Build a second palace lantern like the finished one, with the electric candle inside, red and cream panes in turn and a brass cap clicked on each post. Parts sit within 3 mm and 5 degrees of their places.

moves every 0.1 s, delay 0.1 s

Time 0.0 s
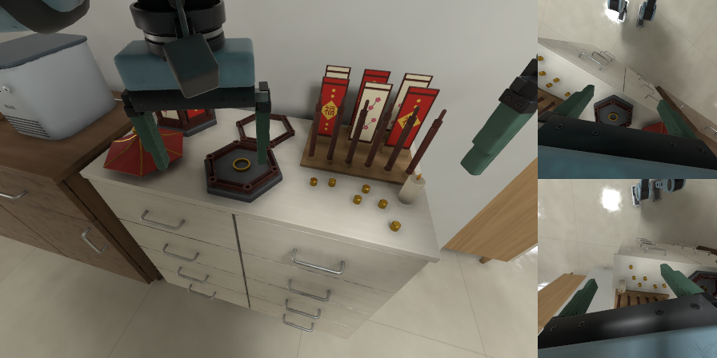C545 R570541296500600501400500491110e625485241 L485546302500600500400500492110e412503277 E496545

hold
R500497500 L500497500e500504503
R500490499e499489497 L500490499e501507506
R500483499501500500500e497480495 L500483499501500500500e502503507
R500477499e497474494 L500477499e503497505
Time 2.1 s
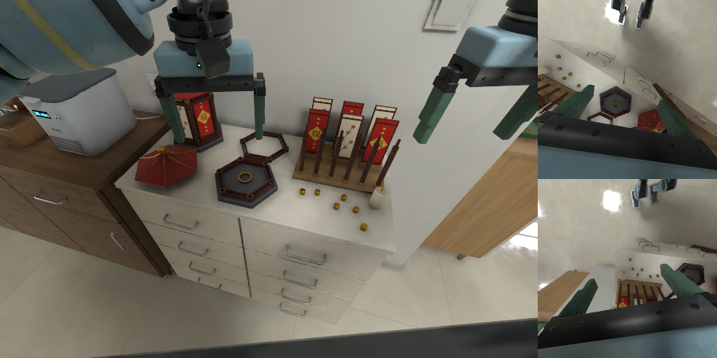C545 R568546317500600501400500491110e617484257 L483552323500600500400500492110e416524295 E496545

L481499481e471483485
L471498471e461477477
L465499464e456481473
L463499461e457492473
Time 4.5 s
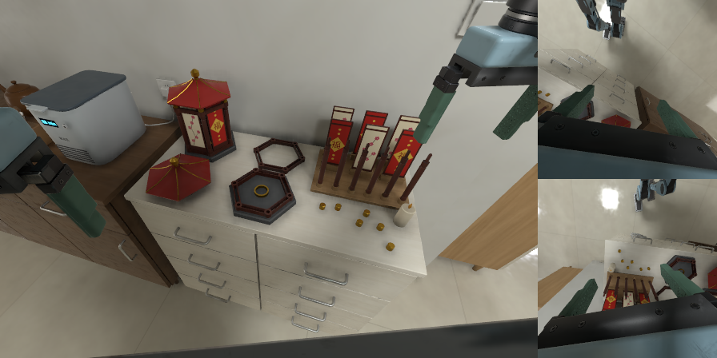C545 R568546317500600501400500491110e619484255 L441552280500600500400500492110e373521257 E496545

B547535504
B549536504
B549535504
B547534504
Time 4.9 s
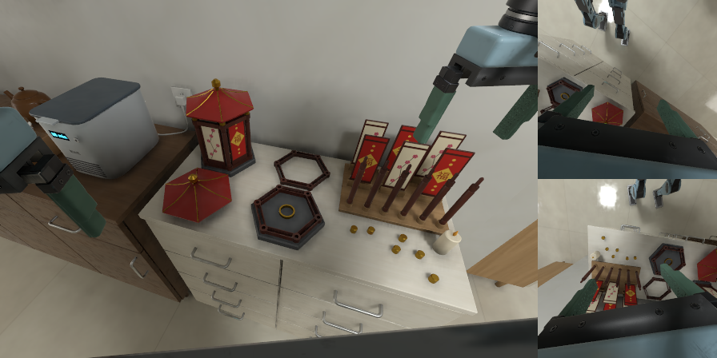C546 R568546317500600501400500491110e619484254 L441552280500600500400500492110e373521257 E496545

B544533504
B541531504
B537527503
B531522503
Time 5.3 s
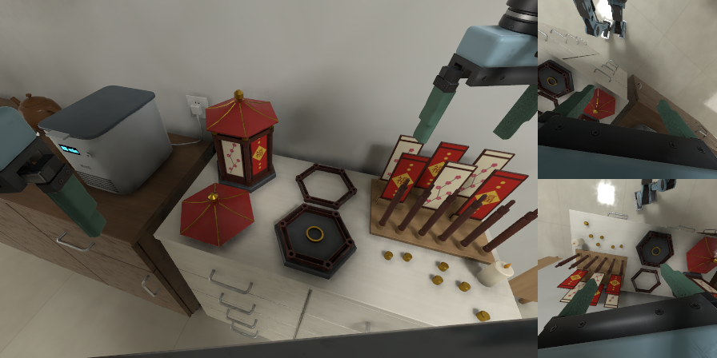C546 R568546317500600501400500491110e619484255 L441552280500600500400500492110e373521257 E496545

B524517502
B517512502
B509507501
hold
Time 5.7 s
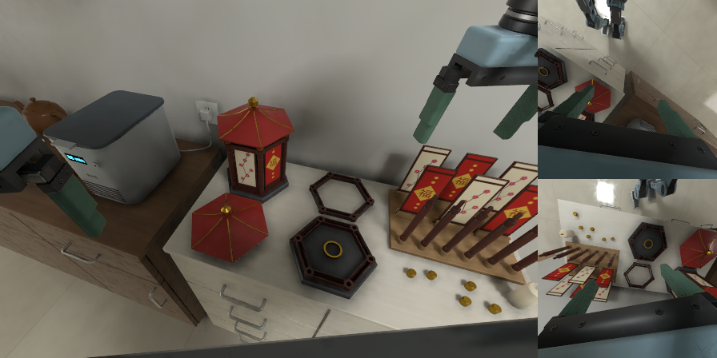C546 R568546317500600500400500491110e618484256 L441552280500600500400500492110e372521258 E496545

hold
hold
hold
hold
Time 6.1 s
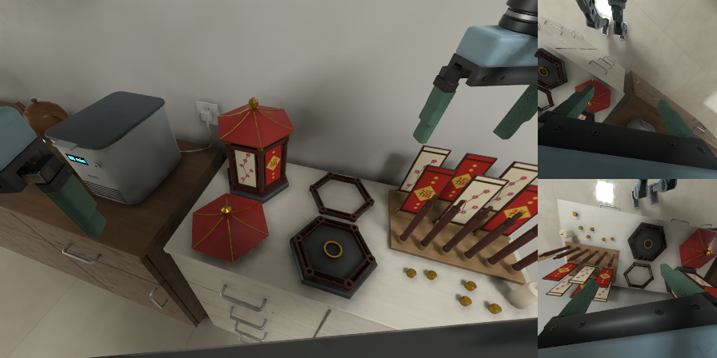C545 R568546317500600501400500491110e617484257 L441552280500600500400500492110e371521259 E496545

hold
hold
hold
E495500
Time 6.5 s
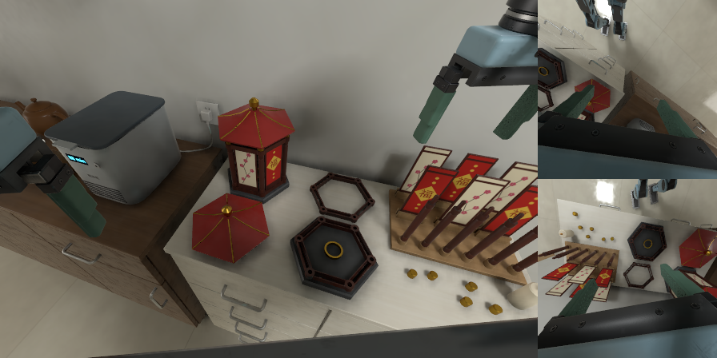C545 R568546317500600501400500491110e617484257 L441552280500600500400500492110e371521259 E496545

E475501
E448501
E431502
E435501
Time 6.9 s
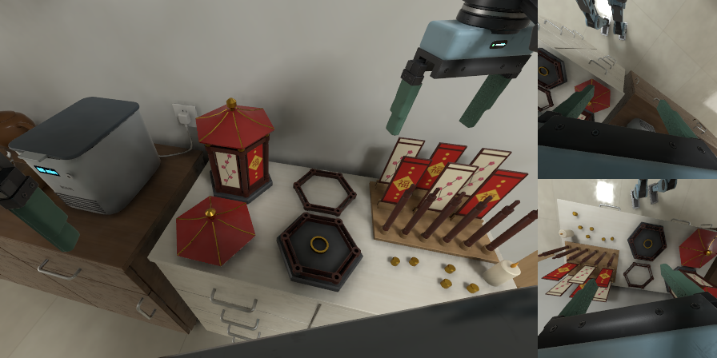C546 R556546325500600501402500478110e612484271 L435552272500600500402500479110e368521242 E488545

E457501
hold
hold
hold
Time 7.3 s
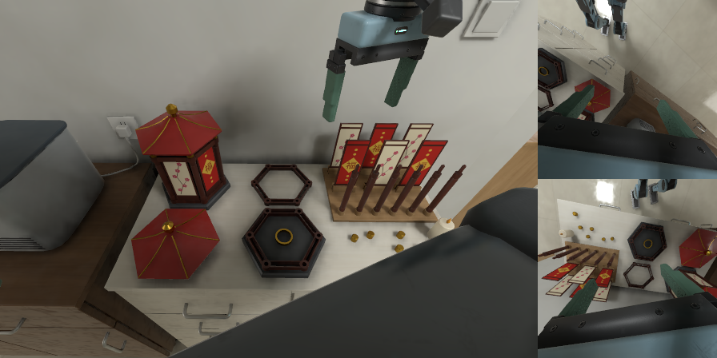C546 R537546333499600501408500460110e602484291 L428552258500600500408500461110e367521217 E478546

hold
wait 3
R500500501501500500500
R500500504502499501500
R500499507504498501500
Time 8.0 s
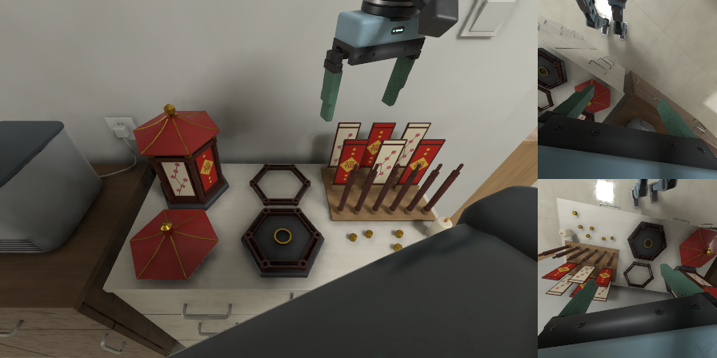C546 R536546334499600502409500460110e602484292 L428552258500600500408500461110e368521216 E477546

R500498511507496501500
R500496514509495502500e503499495
R499495517511494503500e504498494
R499493520513493502500e505499494
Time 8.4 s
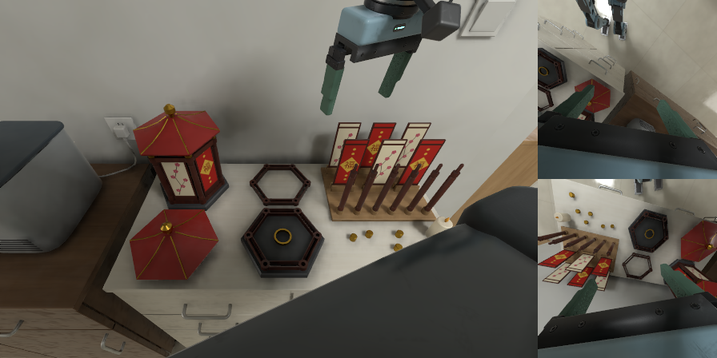C546 R536545339496599512411502454110e603484290 L428552258500600500408500461110e368521216 E477546

R499490522515492502500e506500493
R499488525517490502500e507501493
R498483526520488502500e509500491
R497479527521487502500e509500491
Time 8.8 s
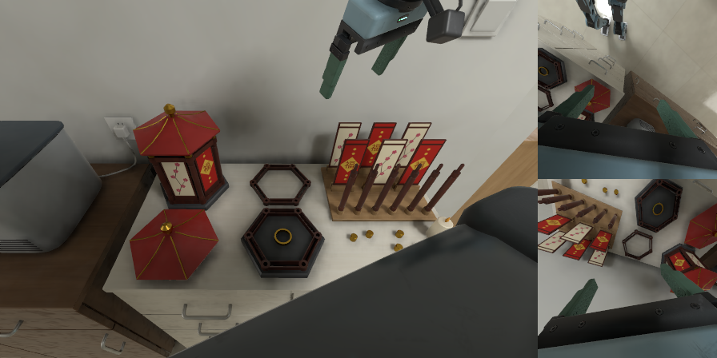C546 R536540349489593535418512444110e605484288 L428551258500600500408500461110e368521216 E477546

R497477527522486501500e509501491
R496472526525484499500e510502490
R494466523527482498500e511503489
R492462520528481497500e511503489
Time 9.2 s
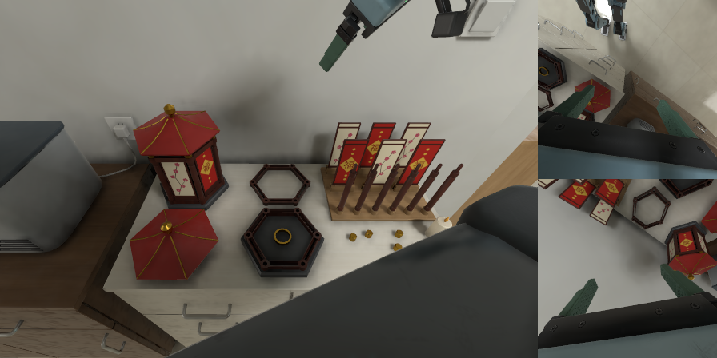C546 R534529361477575562433534434110e609484284 L428552258500600500408500461110e368521216 E477546

R490459516530480495500e511503488
R489456510531479493500e511503488
R489457504531478491500e512505488
R491462501532479487500e511504488
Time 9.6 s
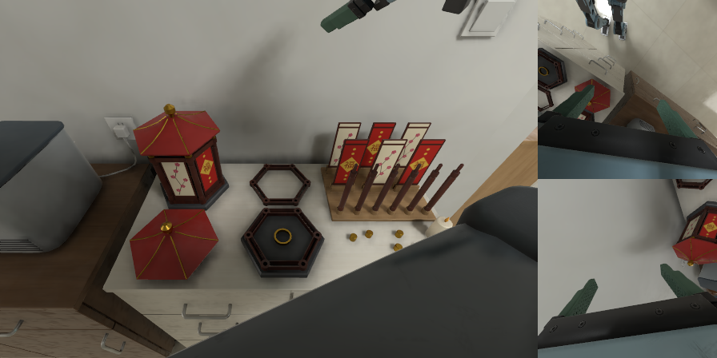C546 R529510367459545579458568440110e614486279 L428552258500600500408500461110e368521216 E477546

R495475501531481482500e508503490
R499487500529483477500e506501490
R502498500528484472500e505500491
R503504499528485470500e504500491
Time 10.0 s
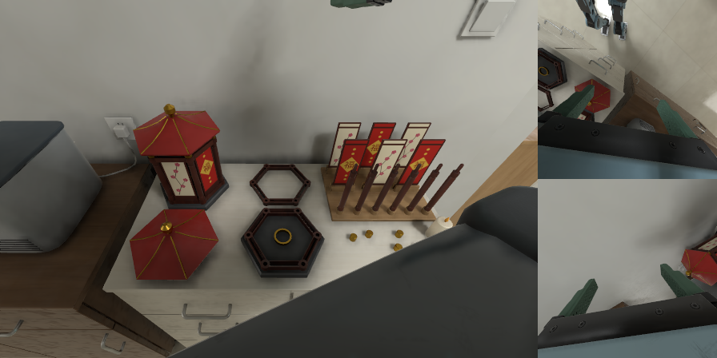C546 R527501367445522581497596472110e618487274 L428552258500600500408500461110e368521216 E477546

R504509496527484469500
R504515492525483468500
R504519489525483467500
R505526487524482466500
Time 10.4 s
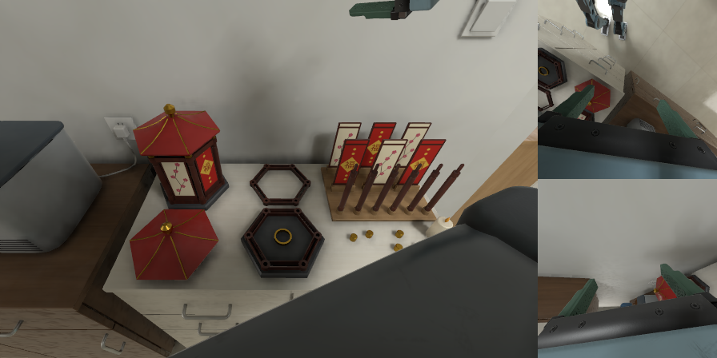C546 R529506364435518573544588517110e619487270 L428551258500600500408500461110e368521216 E477546

R508531484522481466500
R510535482521480466500
R513538480519479466500
R517542479517479466500e503500489
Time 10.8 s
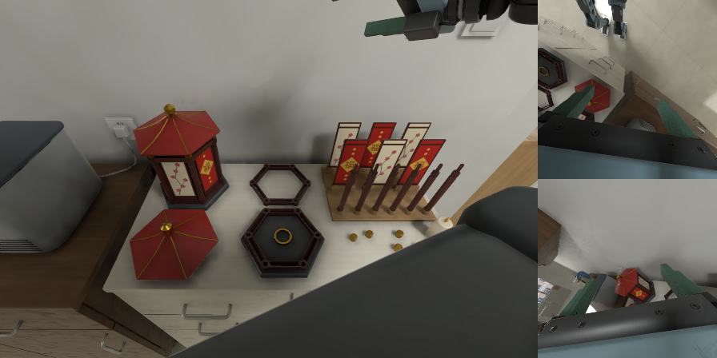C546 R533520356427531561567544559110e621487265 L428552258500600500408500461110e368521216 E477546

R521545478515478467500
R525546477513477468500
R528546476512477468500
R531545475510477470500
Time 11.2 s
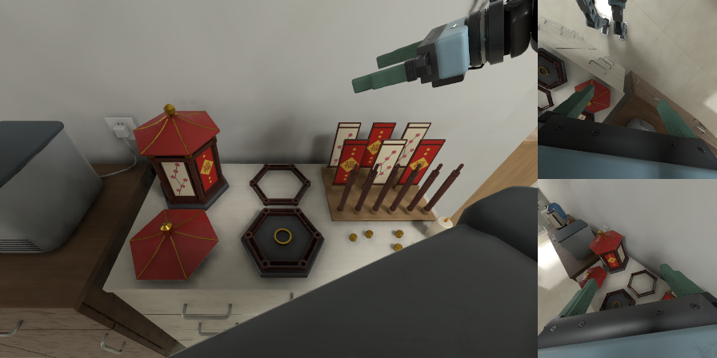C546 R543540346429554545552496586110e623488261 L428552258500600500408500461110e367521216 E477546

R534543474508477471500
R536541474506477472500e503502490
R537539474504478474500e504503491
R538535475502479476500e503502491
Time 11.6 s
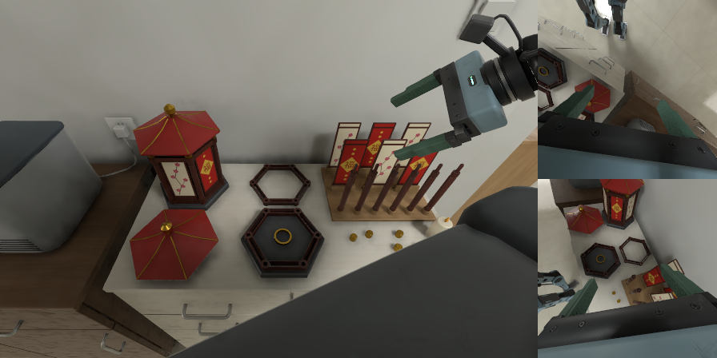C546 R559559335444577531511470595110e625489256 L428552258500600500408500461110e368521216 E477546

R539531475501479478500e502501492
R538529476500480479500e502501492
R537525477499482480500e502502493
R536522478498483482500e501502494
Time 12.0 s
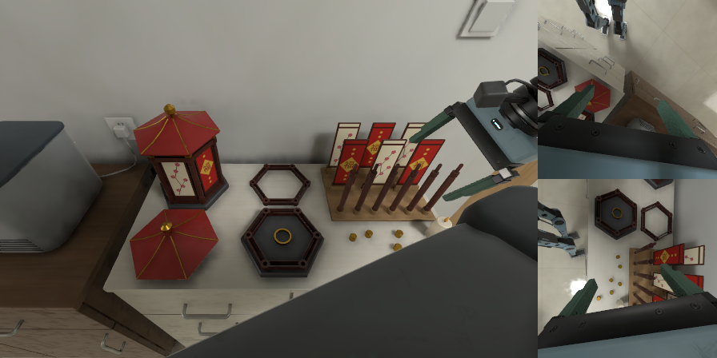C546 R576573325464592518471471591110e626490252 L428552258500600500408500461110e368521216 E477546

R533518480497484484500e501501494
R530516482497485486500e501501495
R528513483497487487500e501502495
R525510485497489489500e501501495
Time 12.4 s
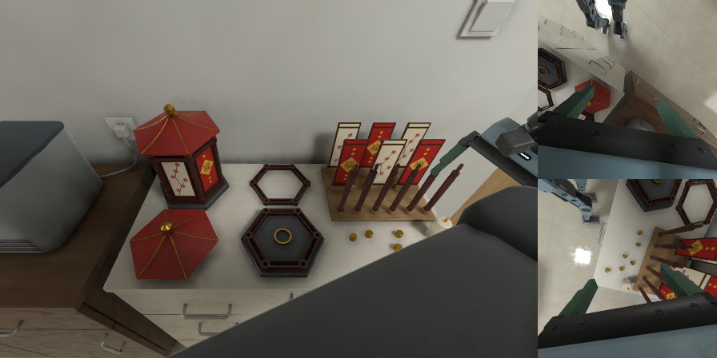C546 R591580316483598508445483582110e627491249 L428552258500600500408500461110e368521216 E477546

R522508487496490491500e501501497
R519506489497492492500e500501497
R515505491498493493500e500501498
R511504493498495495500e501501499
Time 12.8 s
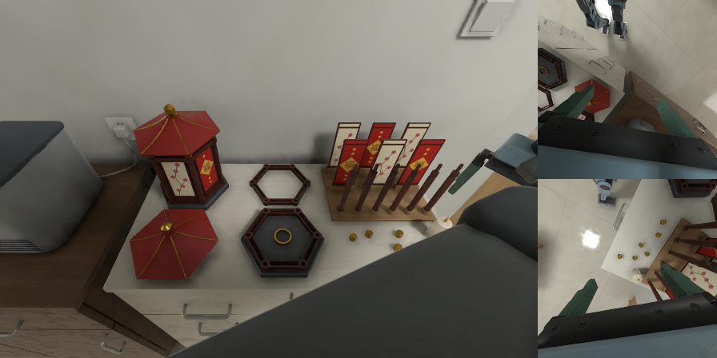C546 R600584311496600502432495573110e628492247 L428552258500600500408500461110e367521216 E477546

R507502496498497497500e501501500
R504501498499498498500
R502501499
hold
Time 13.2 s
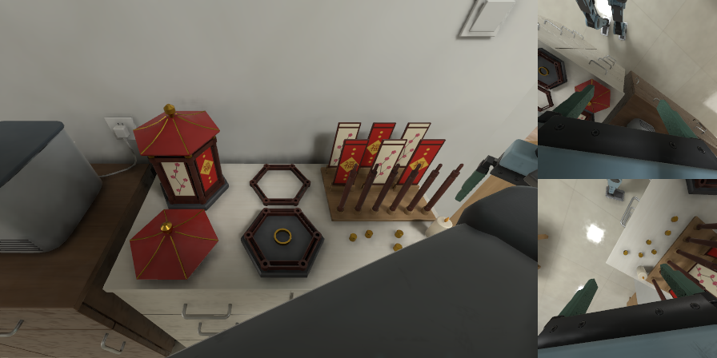C546 R603584309500600500428500570110e628492246 L428552258500600500408500461110e367521216 E477546

hold
hold
R502508506500500500493
R506518513500500500480
R509528521
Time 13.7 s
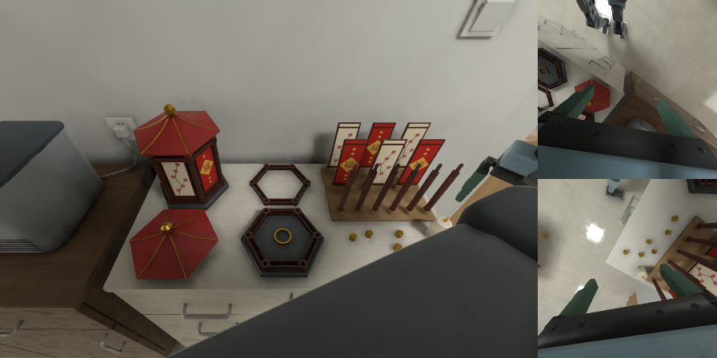C546 R603586310500600501429500570103e629493248 L428552258500600500408500461110e368521216 E477546

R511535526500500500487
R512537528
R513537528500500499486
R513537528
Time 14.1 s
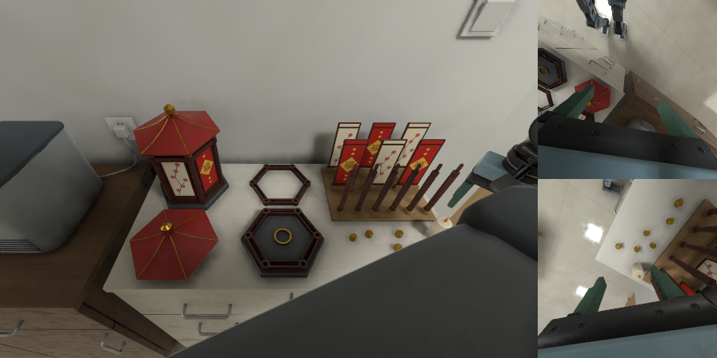C546 R608600321500600500429500570077e633502262 L428552258500600500408500461110e367521216 E477546

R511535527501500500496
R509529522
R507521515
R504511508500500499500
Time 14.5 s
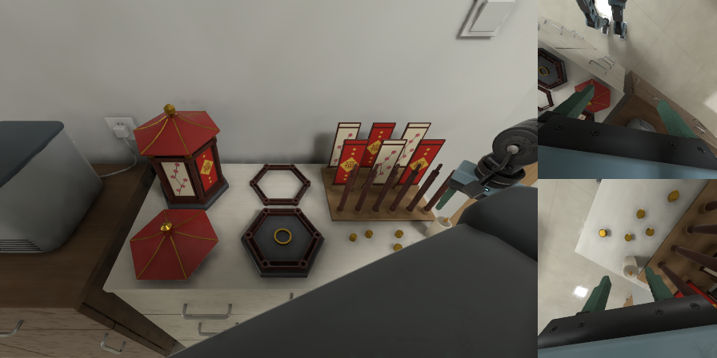C546 R612615332500600500429500570059e636515274 L428552258500600500408500461110e367521216 E477546

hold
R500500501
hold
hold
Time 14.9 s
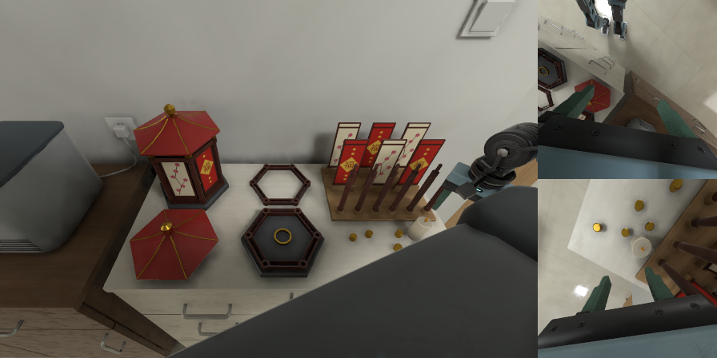C546 R614618334500600500429500570059e637518276 L428552258500600500408500461110e368521216 E477546

hold
R494498495
R486495490
R476492495
R470493502500500501500
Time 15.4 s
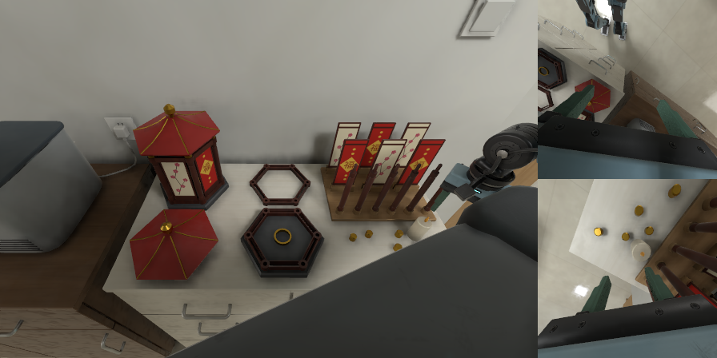C546 R611617332500600500429500570059e636516275 L428552258500600500408500461110e367521216 E477546

R476501505
R488509504
R496508502
R499504501
